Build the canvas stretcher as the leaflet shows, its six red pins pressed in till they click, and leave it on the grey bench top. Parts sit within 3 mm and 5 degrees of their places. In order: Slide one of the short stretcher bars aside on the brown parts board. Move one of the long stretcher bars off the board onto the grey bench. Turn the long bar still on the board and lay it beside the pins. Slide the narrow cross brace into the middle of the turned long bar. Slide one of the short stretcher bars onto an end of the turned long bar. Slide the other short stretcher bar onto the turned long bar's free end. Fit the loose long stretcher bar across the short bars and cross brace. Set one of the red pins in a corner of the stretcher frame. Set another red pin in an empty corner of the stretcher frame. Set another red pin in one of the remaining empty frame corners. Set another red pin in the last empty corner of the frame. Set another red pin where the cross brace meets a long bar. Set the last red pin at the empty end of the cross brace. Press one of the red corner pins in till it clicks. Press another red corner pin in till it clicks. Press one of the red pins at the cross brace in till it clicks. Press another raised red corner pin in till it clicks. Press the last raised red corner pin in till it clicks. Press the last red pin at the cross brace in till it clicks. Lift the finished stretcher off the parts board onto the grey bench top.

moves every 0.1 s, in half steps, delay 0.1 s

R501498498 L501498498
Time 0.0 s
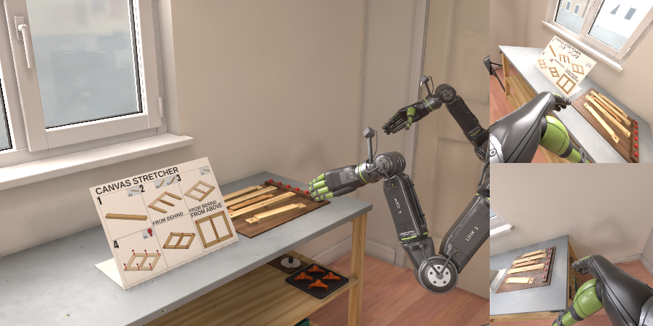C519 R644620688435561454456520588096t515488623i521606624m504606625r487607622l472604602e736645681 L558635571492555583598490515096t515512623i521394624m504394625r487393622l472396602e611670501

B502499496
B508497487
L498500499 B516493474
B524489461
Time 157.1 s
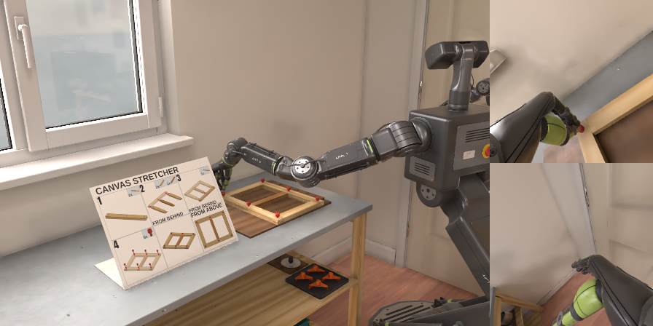C519 R710620749421561503518520596096t515488623i521606624m504606625r487607622l472604602e779645688 L473677685495600504566507425000t514459624i523453625m506452624r490457557l478458552e547640617

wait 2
Lt501495499i500499500m500501500r500499498l500499499
Lt501498499i500498500m500499500r500500501l500500501
Li500497500m500499500r500501503l501501502
Li501497501r500502504l501502504
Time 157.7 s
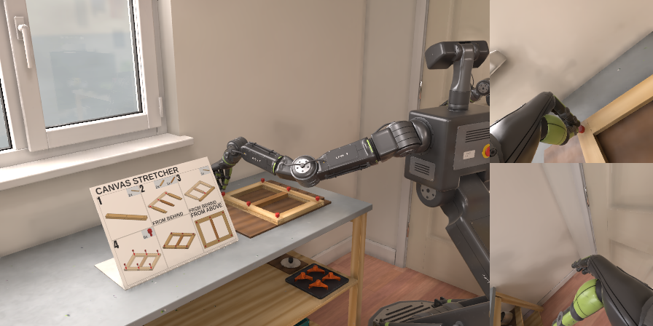C519 R710620749421561503518520596096t515488623i521606624m504606625r487607622l472604602e779645688 L473676685495600504566507425000t514460624i523453624m506451624r490457556l478458551e547640617

Li501498500r500501503
Li501498500r500501502
Lt500497499m500501500
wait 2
L501504498
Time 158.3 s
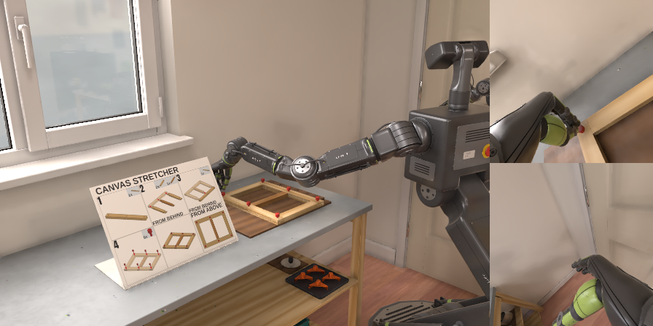C519 R710620749421561503518520596096t515488623i521606624m504606625r487607622l472604602e779645688 L473676685495600504566507425000t514460624i523453625m506451625r490459560l478460554e547640617

L501510498
L501518498
L501524498
L501526498
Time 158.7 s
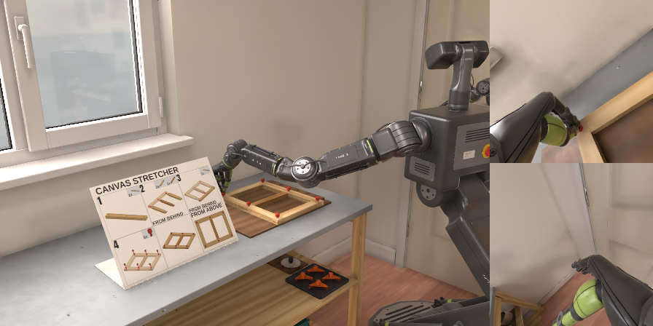C519 R710620749421561503518520596096t515488623i521606624m504606625r487607622l472604602e779645688 L473680684495600504566507425000t514460624i523453625m506451625r490459560l478460554e548640617

L503528497t501494498i500499500m500501500r500500501
L503534497t502489496i499501499m500503498r500499500
L501538496t502486495i499503498m500505498r500499498l500499498
Lm500506498
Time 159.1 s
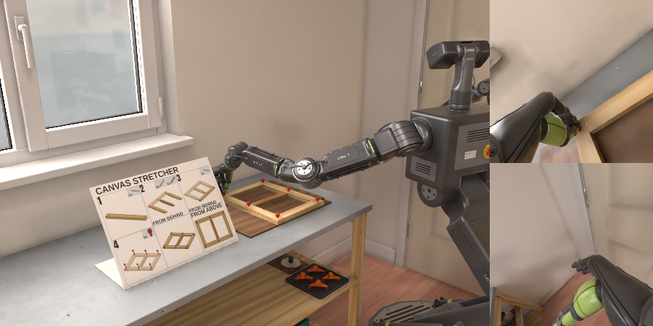C519 R711620748420560503518520596096t515488623i521606624m504606625r487607622l472604602e779645688 L473681684494600506566509426000t514459623i523454624m506452623r490458560l478460554e548642617

Lt503486496m500504499r500499497
L501522498m499504498l500499498
L501514498r500499498
L501508498t502488495
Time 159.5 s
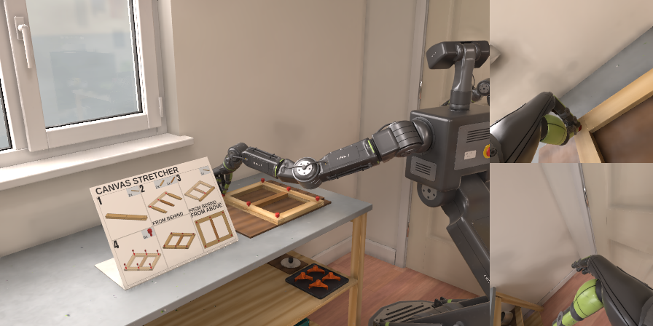C519 R711620748420561503518520596096t515488623i521606624m504606625r487607622l472604602e779645688 L473681684494600505566508425000t514458624i523454624m506452624r490457557l478458552e548642617

L501502498498500499500t502489496i499502499m500504499
L501500498
Lt503487495m500504498
Lt502488496
hold
